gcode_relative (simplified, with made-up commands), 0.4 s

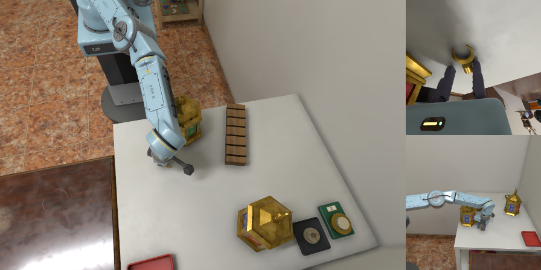R 744 142 18, -10 -17 -98, 86 -50 0, 35. Camera 1030 180 707, -45 15 -88, 24 97 5

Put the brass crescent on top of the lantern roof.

G91 G1 X-0.5 Y0.2 Z-2.1 A0.0 B0.0 C-0.5 S0.0
